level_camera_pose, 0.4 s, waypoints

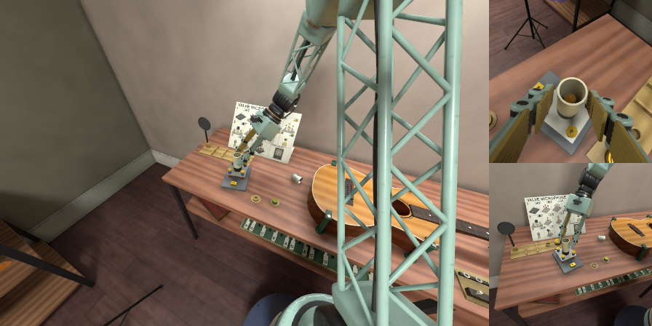R -26 522 624, -59 79 -17, -30 -1 96, 57. Base. Head -5 42. Camera 653, 0 67 74, 100 0 0
R493631406441579483470499596057 B500500500 E500500

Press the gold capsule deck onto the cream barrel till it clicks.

R493621406441579483470499596057
